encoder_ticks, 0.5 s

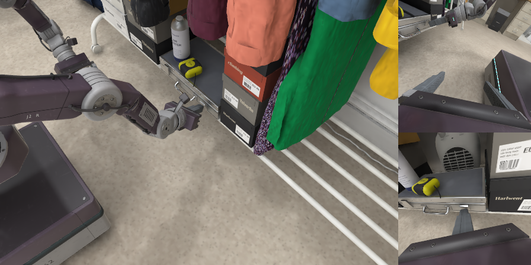R joints 0 108 49 154 35 12, 660 -118 235, 80 26 -54, 31 -95 0, 0. L joints 30 103 56 51 68 29, 401 166 251, 0 -83 -56, -99 -10 14, 110. Torso joints 250. Camera 187 -707 1112, 37 47 -80, 77 -64 -1
2043,3279,2601,3805,2451,2179,0,2387,3218,2689,2629,2820,2381,110,250

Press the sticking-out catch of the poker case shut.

2043,3283,2565,3783,2423,2205,0,2387,3218,2689,2630,2820,2380,110,250
